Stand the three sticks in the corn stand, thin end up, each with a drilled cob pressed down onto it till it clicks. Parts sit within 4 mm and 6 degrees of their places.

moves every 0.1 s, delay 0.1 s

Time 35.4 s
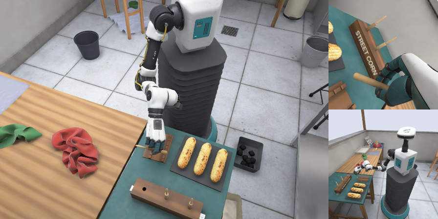C552 R486718357470588464532473409009t515533624i524557625m506557625r490542556l478541551e473723460

R493489462489483525500
R493491464489482525500
R492494466489482525500
R492496468489482526500
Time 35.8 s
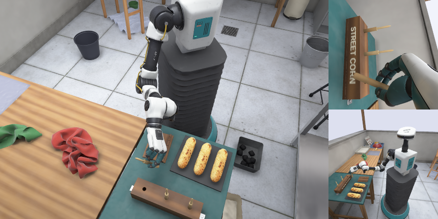C552 R483714341454568442562478425009t515533624i524557625m506557625r490542556l478541551e474720454

R493499471489482526500
R494502476489482524500
R494506483491485520500
R496508490494489514500
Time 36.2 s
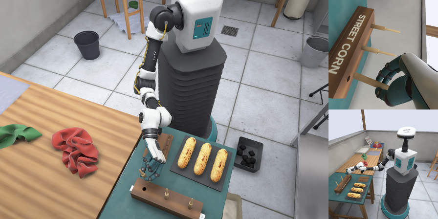C552 R479714328452540422583494445009t515533624i524557625m506557625r490542556l478541551e471718452

R498505497497494507500
R500501500498498503500
hold
R501499501500500500500
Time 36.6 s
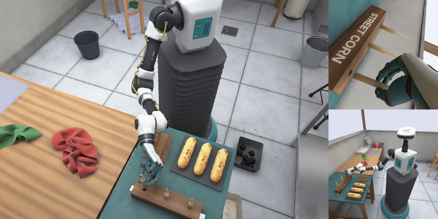C552 R478716326454532417587500451009t515533624i524557625m506557625r490542556l478541551e470718452

hold
hold
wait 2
R501497502
R501497503
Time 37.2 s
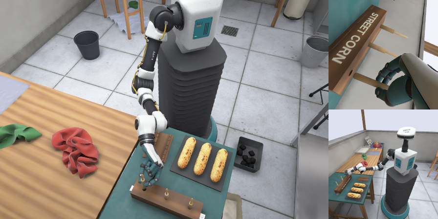C552 R479716326454533417587500451009t515533624i524557625m506557625r490542556l478541551e470718452

hold
hold
hold
R500501501498500499500
R500503501496500498500
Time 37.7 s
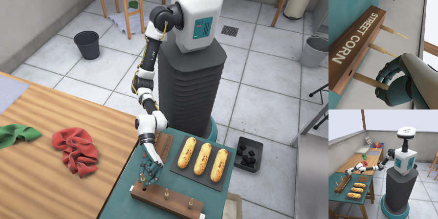C552 R478716326454532417587499451009t515533624i524557625m506557625r490542556l478541551e470718453

R500505501497500498500
R500504501t502512496r500501500l500501500
R500506501
R501507501
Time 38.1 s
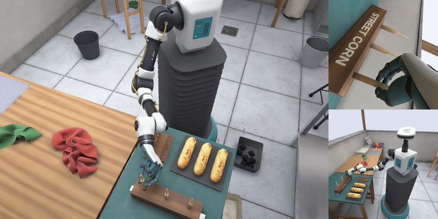C552 R478719326455531416587496451009t515533624i524557625m506557625r490543556l478542551e470719454

R501510501
R501512501
R500514502
R501514502
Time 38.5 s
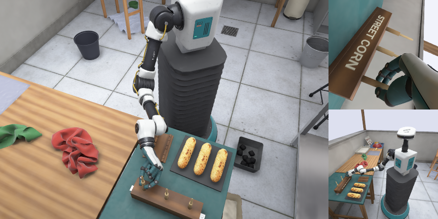C552 R478724326455531416587496451009t515533624i524557625m506557625r490543556l478542551e471720455

R501515501
R501512501
R500506501t502511497i498493497
hold
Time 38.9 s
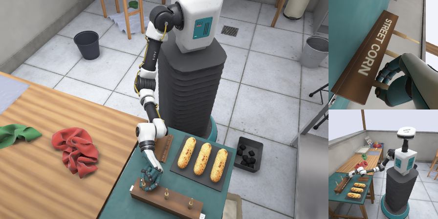C552 R478730326455531416587496451009t516533624i524557625m506557625r490543556l478542551e473721456

hold
R501498501
Rt501509498i499495499m500496498
Rt500503499i500498499m500499499
R500497501t500499500i500501500m500501500
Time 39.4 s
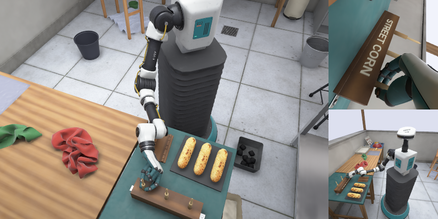C552 R478730326455531416587496451010t515532624i524557625m506557625r490543556l478542551e473721456

R500496501t500497500i500503500m500503500
R501495502t500500499i500501500m500501500
R506490508t500498500i500502500m500502500
R512484514t500490500i500512500m500512500r500498502l500499501
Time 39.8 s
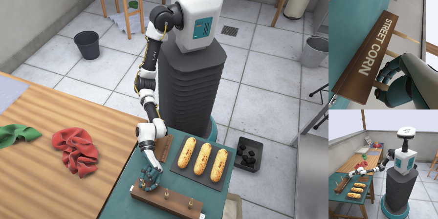C552 R479728327455531416587497451014t515530624i524559625m506559625r490543556l478542551e472721457

R525478519504500498500t500480500i500520500m500521500r500498506l501498505
R536477520509499495500t500484500i500520500m500520500r500500505l500499503
R545478519513499493500r500500503l501499505
R548482518517499492500r500500502l501499504
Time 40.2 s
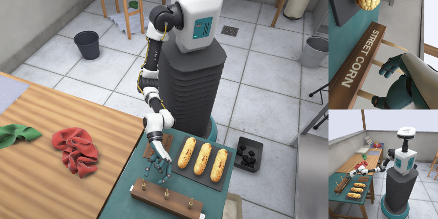C552 R492721335457542420588497452053t515513624i524580625m507581625r490541561l478540555e479723458

R549486517519499491500r500500502
R549489515521498490500r500500502l500499502
R549490514522498489500r500500502
R550491514522498489500r500500502l500500501
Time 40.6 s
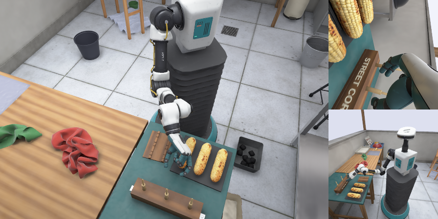C552 R513717341467568435588498453055t515512624i524582625m507582625r490541564l478539559e498721450

R549493514523499489500r500500502
R549494512524498489500
R549496511525498488500r500499501
R548498511525498488500
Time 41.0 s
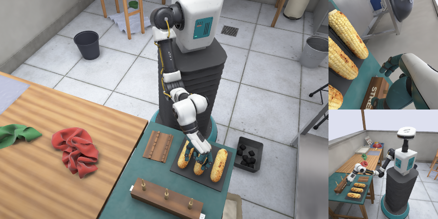C552 R533717347480590461589500455055t515512624i524582625m507582625r490541566l478539560e513713441

R546499510526498487500
R543502509527498487500
R538505507527498487500
R533508506526498487500
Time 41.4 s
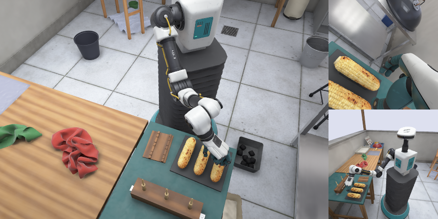C552 R552719352498600498591501458055t515512624i524582625m507582625r490540566l478539560e519703431

R522511503521499489500
R512512502515500492500
R504508501507500496500
hold
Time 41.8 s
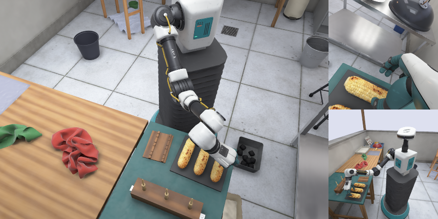C552 R558723354509597521591501459055t515512624i524582625m507582625r490540566l478539560e517697426

R500498501
hold
R500501501
R500512501
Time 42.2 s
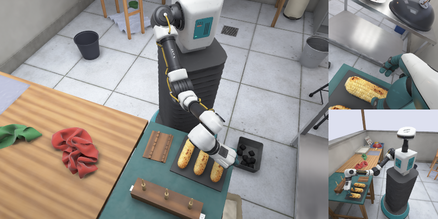C552 R558723354509597521591500459055t515512624i524582625m507582625r490540566l478539560e517698426

R499524502
R499529503
R500527502t500505500i500495500m500495500
R500522501
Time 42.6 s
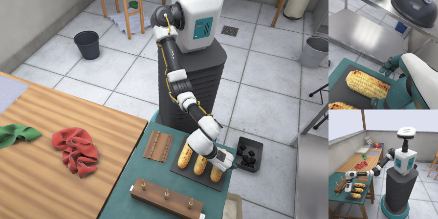C552 R558734354509597521591500459053t515513624i524581625m506581625r490540566l478539560e516700428

R500518502500500500500t500505500i500495500m500495500
R500510502t500504500i500495500m500495500
Rt500499500i500495500m500495500
R501499501i499500500m500495500
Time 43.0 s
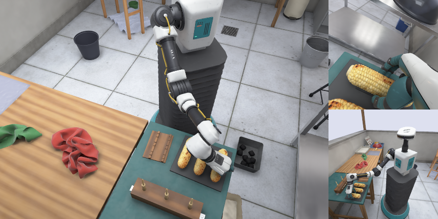C552 R558740354509597521591500459044t515516624i524575625m507575625r490540566l478539560e516701429

Rt500514498i499494499m500495498r500500499l500500499
Rt502531493i499488497m499489496r500500497l501500497
Rt504541487i498481495m499484494
Rm499483494r500500497l501501497
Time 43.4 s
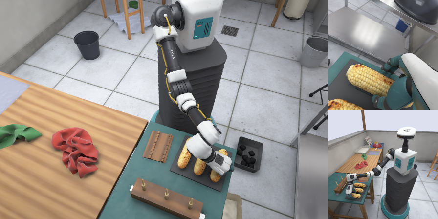C552 R558740354509597521591500459041t515518624i524574625m506574625r490540564l479539557e516701429

Rt503540487i498479495m499481494r500500497l501500497
Rt503539487l500500498
Rr500500497l500500498
R501497501
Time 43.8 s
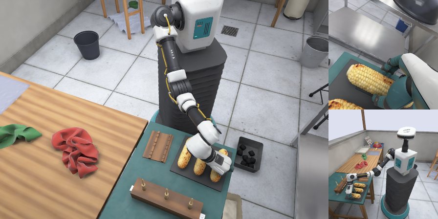C552 R558740354509597521591500459041t515518624i523573625m506573625r490540560l479540554e516701429

R501487501r500501497l500501498
R500475500499500500500
R497460497496500501500
R493451494492499503500t504540486r500501498l500501498
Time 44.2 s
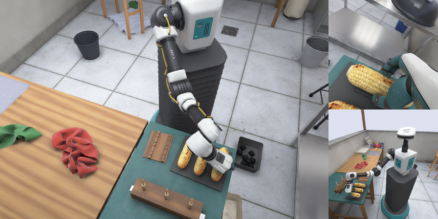C552 R557732353509598519591500459041t515518624i523573625m506573625r490541558l479540553e516700428

R489448489487499505500
R486451485482498506500
R483456482478498508500r499502499
R481458479476498509500
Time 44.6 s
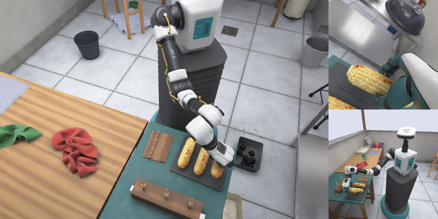C552 R551712346500600495592498461041t515518624i524574625m506574625r490542556l478541551e517697426

R480462478475497509500
R478465476474497509500
R477469475474498510500
R476471474473498510500
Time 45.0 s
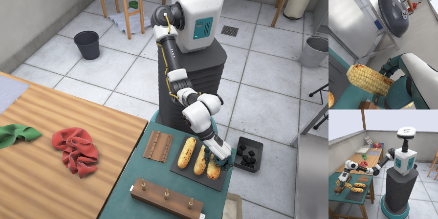C552 R542698334489591460594496466041t515518624i524574625m506574625r490543556l478541551e516696425

R476474474472497510500
R477478474471497510500
R478480475471497510500
R478484475471498511500
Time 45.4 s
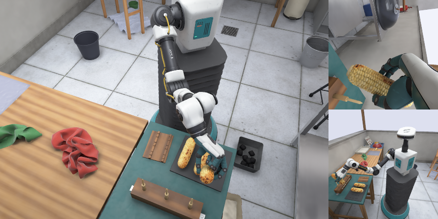C552 R532688321480565427596497471041t515518624i524574625m506574625r490543556l478541551e511699426

R479489476471498510500
R482494478471497510500
R486500482476498508500
R492504487483499506500
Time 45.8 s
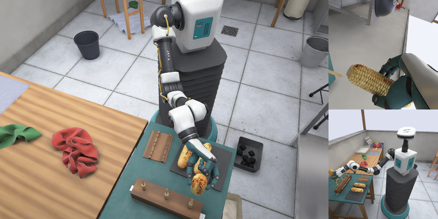C552 R524685311476530408597499475041t515518624i524574625m506574625r490543556l478541551e505705429

R497503494491499503500
hold
hold
hold
